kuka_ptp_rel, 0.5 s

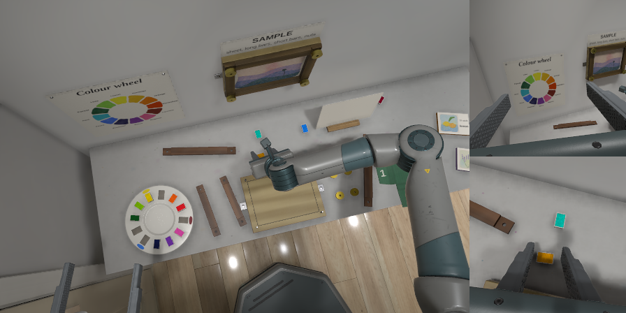R joints 77 40 -98 109 -136 77 92, 672 -220 844, 48 -12 -87, -23 -97 0, 46. L joints 151 -8 136 139 111 94 -147, 565 264 1270, 81 -55 -21, -55 -83 6, 128. Torso joints 717. Base. Camera 465 19 2000, 20 -13 -97, -54 -84 0

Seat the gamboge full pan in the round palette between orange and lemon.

R: PTP_REL {A1 -0.07, A2 -0.24, A3 0.04, A4 -0.14, A5 -0.03, A6 0.08, A7 0.08}
